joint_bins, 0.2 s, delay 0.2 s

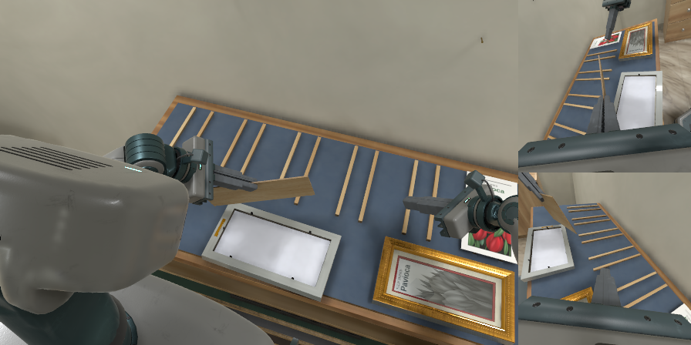R joints 29 51 -31 95 -89 59 -45, 652 -288 153, 37 66 -65, 87 -49 0, 0. L joints 28 37 -41 129 -135 67 -14, 553 60 194, 46 -62 -64, -89 -36 -30, 2. Torso joints 773. Base. Camera -16 -173 1004, 59 22 -78, 34 -94 -1

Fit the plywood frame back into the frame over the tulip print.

128 128 128 128 128 128 128 0 132 124 115 130 118 133 114 0 128 128 128 128
